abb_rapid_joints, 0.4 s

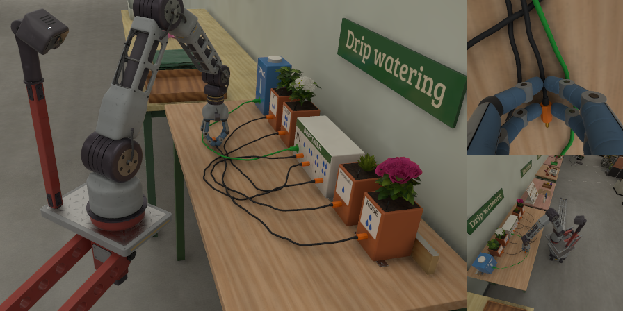R joints 2 25 114 -2 42 -131, 790 -26 19, -3 -2 -100, -64 77 0, 0, tips 18 -9 147, 18 7 147, -18 14 146, -18 -12 146. Torso joints 329. Base. Camera -491 -859 777, 76 45 -47, 52 -85 4
MoveAbsJ [2.4,24.6,114.4,-2.0,42.4,-130.6], vmax, fine, tool0;
g_MoveTo 0.2;
Set_thumb [18.1,-9.5,146.5];
Set_index [18.4,6.7,147.0];
Set_middle [-18.4,14.1,146.0];
Set_ring [-18.4,-12.1,145.8];
Set_torso [328.6];
Set_base [0.0,0.0,0.0];

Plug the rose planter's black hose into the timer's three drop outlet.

MoveAbsJ [2.4,25.1,114.5,-2.1,41.9,-130.5], vmax, fine, tool0;
g_MoveTo 23.3;
Set_thumb [18.2,-19.5,146.5];
Set_index [18.4,19.6,146.4];
Set_middle [-18.4,19.7,147.0];
Set_ring [-18.4,-20.2,146.8];
